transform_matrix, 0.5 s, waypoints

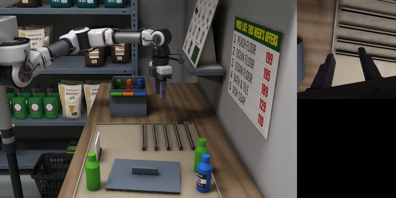R 749 157 165, 0 0 -100, 38 -92 0, 42. Base. Camera 668 -1063 587, 3 94 -34, 100 -3 1
matrix: 0.924 0.382 0.000 0.749 0.382 -0.924 0.004 0.157 0.002 -0.004 -1.000 0.165; gripper: 0.042
base: 0.000 0.000 0.000

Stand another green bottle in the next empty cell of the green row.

matrix: 0.924 0.383 0.001 0.815 0.383 -0.924 0.002 -0.031 0.002 -0.001 -1.000 0.165
